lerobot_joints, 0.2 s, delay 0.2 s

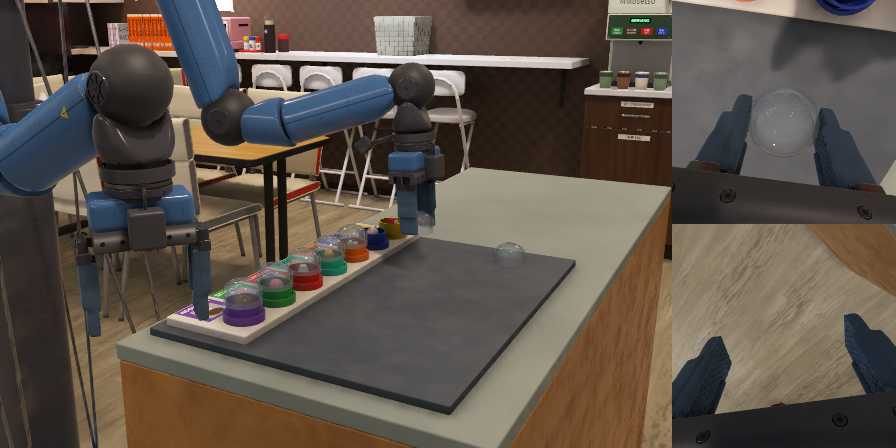R joints 5 16 99 0 -115 29, 515 -251 940, 0 0 -100, 56 83 0, 94. L joints 18 12 95 1 -103 -17, 502 347 890, 8 0 -100, -1 100 0, 52. Torso joints 737. Base. Camera 1062 -729 1226, -54 80 -27, 83 56 -1
{"right_j1.pos": 4.7, "right_j2.pos": 15.8, "right_j3.pos": 99.3, "right_j4.pos": 0.1, "right_j5.pos": -115.4, "right_j6.pos": 29.3, "right_grip.pos": 100, "left_j1.pos": 18.0, "left_j2.pos": 11.8, "left_j3.pos": 95.5, "left_j4.pos": 1.4, "left_j5.pos": -102.9, "left_j6.pos": -17.3, "left_grip.pos": 55, "t1.pos": 736.9, "forward.pos": 0.0, "left.pos": 0.0, "turn_left.pos": 0.0}

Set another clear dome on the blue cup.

{"right_j1.pos": 4.7, "right_j2.pos": 15.8, "right_j3.pos": 99.2, "right_j4.pos": 0.1, "right_j5.pos": -115.3, "right_j6.pos": 29.3, "right_grip.pos": 100, "left_j1.pos": 26.1, "left_j2.pos": 0.3, "left_j3.pos": 108.6, "left_j4.pos": 1.8, "left_j5.pos": -105.1, "left_j6.pos": -25.2, "left_grip.pos": 52, "t1.pos": 736.9, "forward.pos": 0.0, "left.pos": 0.0, "turn_left.pos": 0.0}
